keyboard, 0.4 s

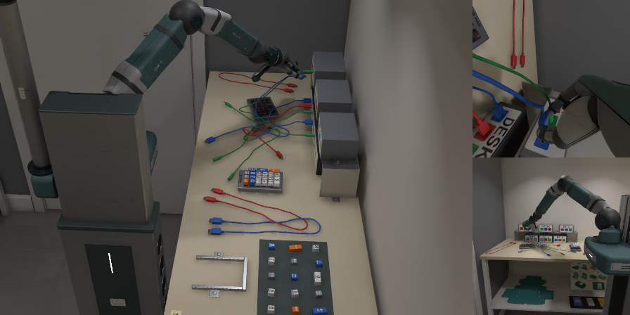R 230 1035 1879, 77 64 -2, 5 -2 100, 6, tips 15 32 124, 18 61 125, 7 46 63. Base. Camera 1184, 0 60 80, 100 0 0

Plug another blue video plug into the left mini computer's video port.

> d3 f2 x6 thumb -1 -12 6 index -3 13 6
